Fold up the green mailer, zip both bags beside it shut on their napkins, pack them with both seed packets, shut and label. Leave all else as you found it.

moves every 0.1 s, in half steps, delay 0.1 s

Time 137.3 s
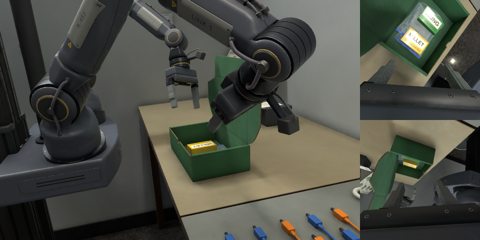C517 R521545392477561576414524454065e482468389 L501558476507591459439472426100e444457534

R565516532508530536500e544552494 L485484540484432530500
R587510534504518521500e539556485 L485484538486432532500
R598506532e539560485 L488484534484436534500
R602504531 L488484532481440537500
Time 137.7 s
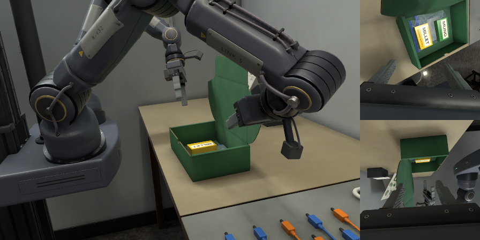C517 R535549399478550584403499476065e492479387 L498554485509588453492454412100e436455537

R602504531 L491482529479442539500
R590504529 L492484523479450537500
R573502524 L493486517482462531500
R563500522 L493486515482466529500
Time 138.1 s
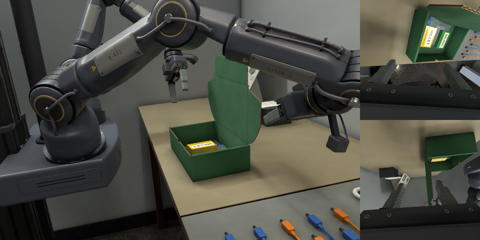C517 R557550405478550584403499476065e501496387 L497551491507582443543446427100e432454540

R535502531 L495484517478460533500
R499504540 L496482522472452540500
R477502549 L496478524469448545500
R473504550 L496478522467448547500
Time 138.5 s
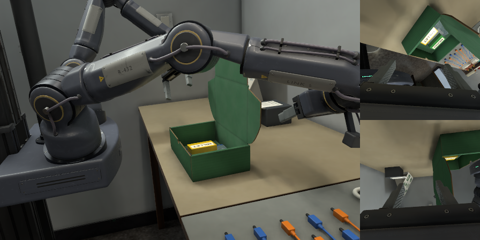C517 R564551411479550584403499476065e505504389 L496548494506573432575452455100e432455542

R475506546500500498500 L500478522467448547500
R476506542 L504478523469450545500
R482502531 L520476526472450544500
L540476526472454540500
